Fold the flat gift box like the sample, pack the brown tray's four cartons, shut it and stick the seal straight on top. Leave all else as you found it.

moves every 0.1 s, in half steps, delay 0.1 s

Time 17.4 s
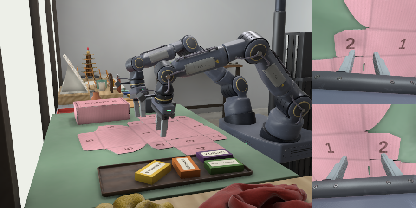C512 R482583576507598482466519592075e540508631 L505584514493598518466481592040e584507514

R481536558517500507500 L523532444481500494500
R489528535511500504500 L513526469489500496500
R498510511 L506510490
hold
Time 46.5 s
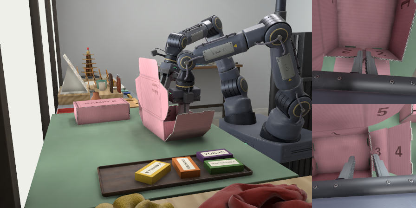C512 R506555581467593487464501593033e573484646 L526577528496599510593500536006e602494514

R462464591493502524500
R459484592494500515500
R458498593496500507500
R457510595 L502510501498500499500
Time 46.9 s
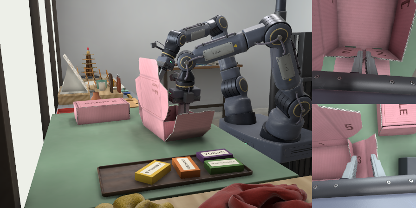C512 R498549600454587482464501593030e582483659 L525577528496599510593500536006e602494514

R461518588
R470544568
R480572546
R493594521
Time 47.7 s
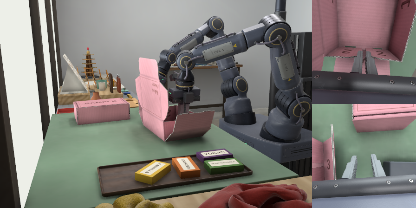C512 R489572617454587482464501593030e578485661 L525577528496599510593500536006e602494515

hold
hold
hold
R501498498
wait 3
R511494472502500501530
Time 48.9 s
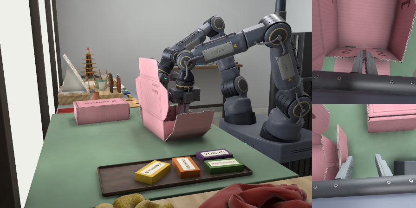C512 R493568606453587482465500594056e578484658 L525577528496599510593500536006e602494515

R525474432
R526482430
R527490428
R524504431
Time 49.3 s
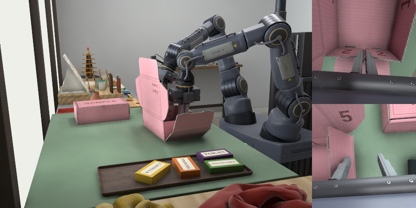C512 R499564592453587482465500594060e578483654 L525577528496599510593500536006e602494515

R518520437
R511540444
R505552452500500500495
R498556467500500500500 L503512499
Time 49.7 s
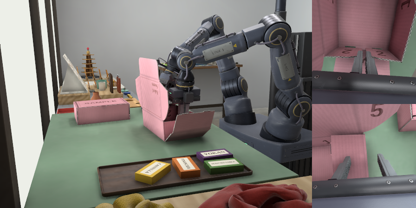C512 R502569580453587482465500594060e574484646 L525577528496599510593500536006e602494515

R494548483500500500487
R490546497 L503512499
R488546500500500500486 L503514499
R484546507
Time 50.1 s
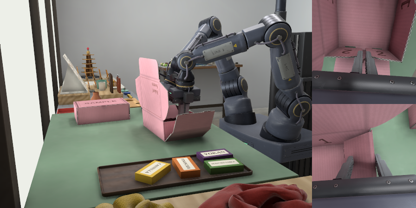C512 R500579577453587483465500594041e570486638 L525577528496599510593501536006e602494515

R485544510500500500490e474514490 L503516499
R486530517500500500483e481510501
R490514517500500500483
R491512520
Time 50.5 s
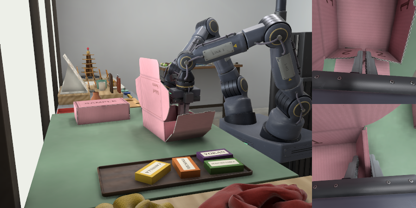C512 R498584577454586480464502593023e566488637 L525577528495599510593501536006e602494515

R490512522
hold
hold
hold
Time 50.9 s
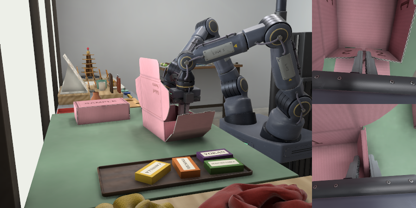C512 R497584578454586479463504593020e565488639 L525577528495599510593501536006e602494514

hold
hold
hold
R497508510508502502515
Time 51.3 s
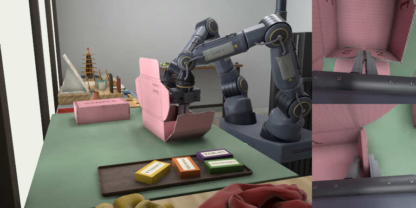C512 R497584578454586479463504593019e565488639 L525577528496599510593501536006e602494514

R499504502
R499508502
R499512502
R498516503
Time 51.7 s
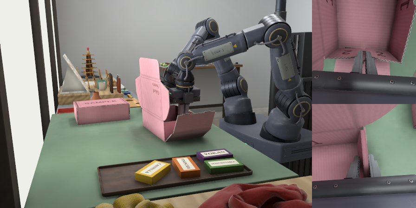C512 R497585578454586480464503593026e566488638 L525577528496599510593501536006e602494515

R499508502503502502484
R500502507
R498498511502500501475
R497494512
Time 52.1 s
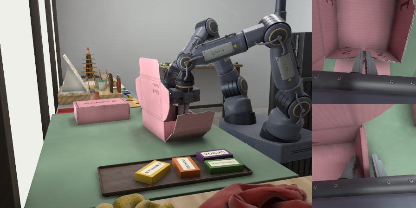C512 R497587578453586482465501594034e565488636 L525577528496599510593500536006e602494515

R496492511
hold
hold
R500498500502502501497
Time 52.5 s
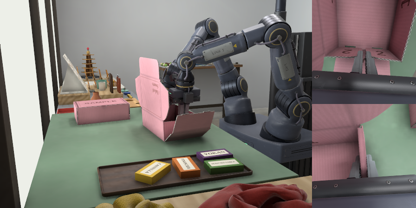C512 R497586580453586481464501593011e565488638 L525577528496599510593501536006e602494514

hold
R500498500502502501497
hold
hold
R500504500
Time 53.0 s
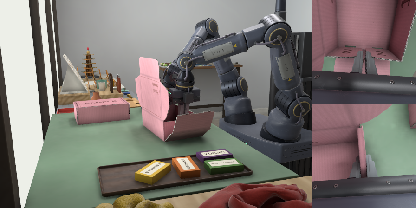C512 R497586580453586482464500593010e566488637 L525577528496599510593501536006e602494515

R499510502
R499516502504500500500
R501524503508502502500
R501530503512502503500
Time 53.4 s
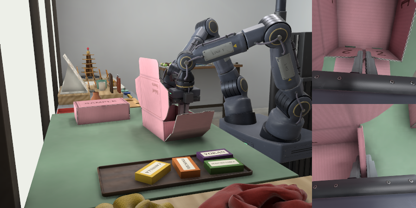C512 R496586580453586482464499593009e565488637 L525577528495599510593501536006e602494515

R500534504516502505500
R500534504520502505508
R499532506522504506500
R500532504
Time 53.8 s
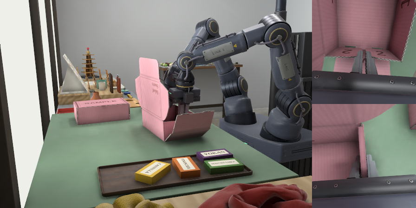C512 R496588580451586485463495593012e565488634 L525577528495599509593501536006e602494515

R500532504517504503508
R500528504512504503508
hold
R501524503508504502508
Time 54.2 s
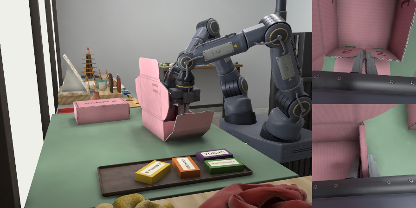C512 R496589581450586490463490592015e565488632 L525577528495599510593501536006e602494515

hold
hold
hold
R500520500505504503506 L512470495497498510514
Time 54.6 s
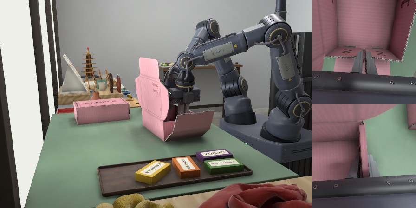C512 R496589581450586490463489592016e565489631 L525577528495599510593501536006e602494515

R500520500502504504500 L521432487493494521524
R500518500501504503500 L523420476492474526500
R500516500501504503500 L518434464497454521500
R500514500498502503500 L516454456502442517500
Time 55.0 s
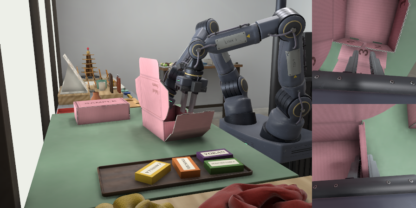C512 R496589581452587490464490593015e565489632 L529565525481598504587515547030e614489516

R500514500498502503506 L517468454504438514500
R500512500 L516474456505438512500
R500510500498500503500 L513476457506440513500
R500510500496500502500 L515480453508438514500
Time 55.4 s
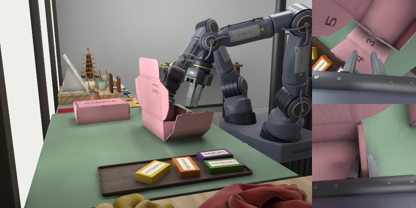C512 R496589581452587489465492593014e565489633 L532558515471596496557521580030e624485517

R500508500496500502506 L517486454510440515500
L517492454512442516500
R498506499498500503506 L517496450514442520500
R498504499496500502500 L517502450516442521500
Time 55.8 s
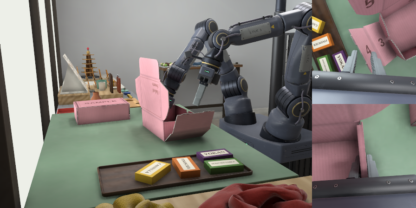C512 R497589580453587487465495593012e565489634 L535556505464593489515518597030e632484518

R500504500496500502500 L515508449518444522500
R499502502498500503506 L515518451518446522500
R499500502496500502500 L512532456517452519500
R499500502496500502506 L500562472511470513500
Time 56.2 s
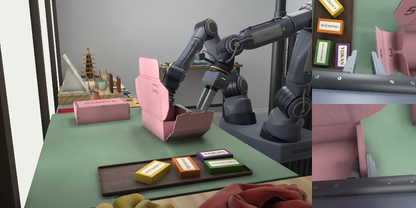C512 R497589580454587484464499593010e564489635 L538558495455588484474505596030e638484518

R499500502496500502500 L488584489503486506500
R500500500 L489560498
L497522501500500500500
hold
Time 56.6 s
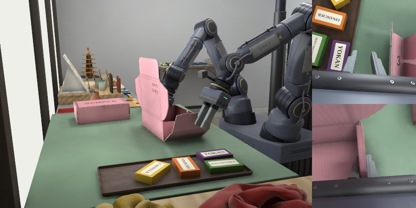C512 R496589580455587483464500593010e564489636 L536571492453587482464500593030e632484517

L502498501
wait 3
L501500503
hold
hold
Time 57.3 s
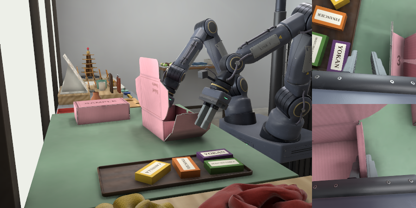C512 R496589580454587482465500593010e564489636 L536571492453587482465500593030e632484517

hold
L490494529500500500530
L481488558
L475478571
L477470568
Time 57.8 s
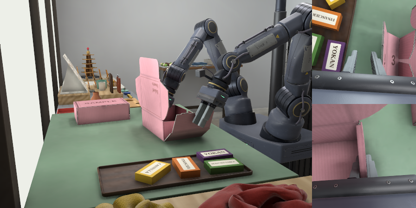C512 R496589580454587483465500593010e564489636 L534570497453587482465500593030e631484518

L477468568
L477472568
L476482569
L475490571
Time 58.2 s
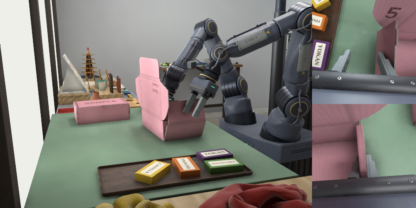C512 R496589580454587482464500593010e564489636 L529565511454587482464500593060e629483520

L475506568
L472520560
L471538550
L473552540502500501495
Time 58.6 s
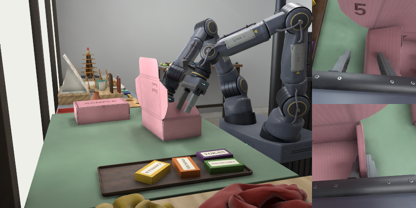C512 R496589580454587483465500594010e564489636 L523565525454587482464501593060e622484524

L478556522
L485550510500500500487
L489546498
L491544495500502500492
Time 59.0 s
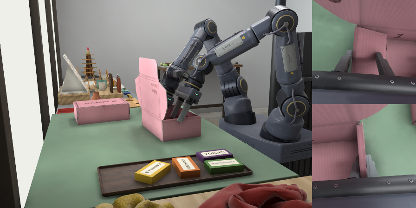C512 R496589581455587483465500594010e564489636 L518576530454587482464500593048e612485527

L494548487
L494544487502500501491
L497532485
L501518491500500500483
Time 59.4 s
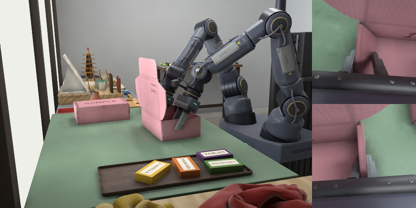C512 R496589581454587483465500594010e564489636 L517584528454587482465500594034e607487527

L503506490
L505502491499500502490
L506498490497500501490
L507496488497500498490
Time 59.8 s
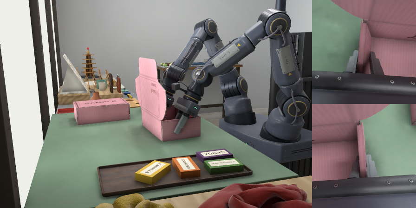C512 R496589581454587483465500594009e564489636 L517586526453586484465498594023e607488527

L503498490495500497490
L501498494495500497490
hold
hold
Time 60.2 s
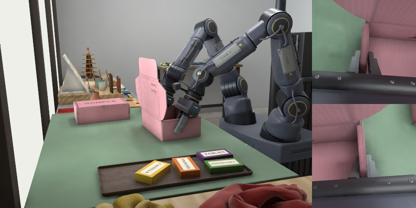C512 R496589580454587483465500594009e564489636 L517585525453587484465499594015e607487526

hold
L501498498499500502493
L501496498502500501493
L501496503503500502495
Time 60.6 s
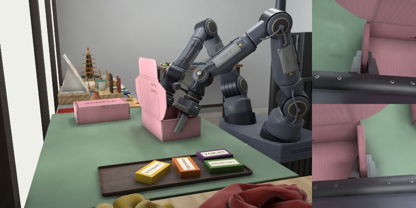C512 R496589580454587483465500594010e564489636 L518585524453587483465499594009e608487526

L501494503505500503495
hold
hold
hold
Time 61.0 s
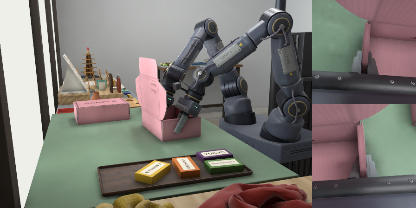C512 R496589580454587483465500594009e565488636 L518585524453586483465499594009e608487526

L501504503502500501508
L501512503498500499500
L501522503495500497500
L503530502492500498500
L504532500489498496500e470508520
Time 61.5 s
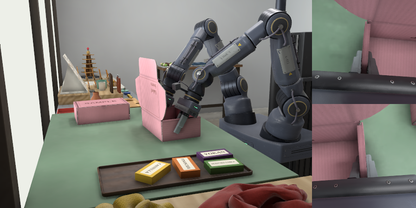C512 R496589581454587483465500594010e564488636 L517586524453586482465501594010e606487527

L504526500483498493508
L505524499482498492500
L504526498482496492508
L503526499485496494500
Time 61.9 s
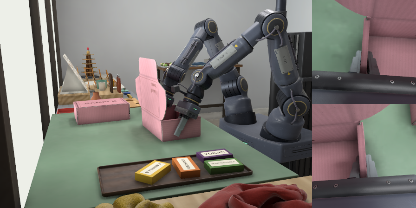C512 R496589581454587483465500594009e564488636 L517588524455586477466507594012e604488529

L503524499489496496508
hold
L502522501492498498508
hold
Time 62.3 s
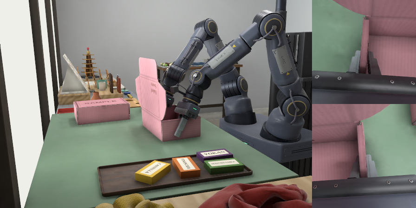C512 R496589581454587483465500594009e564488636 L518589524457586474466511593015e603488530

hold
R499498497498498503525 L499512502501496503518
R497496498 L496504502509498505500
R494494499 L493496500514498508500
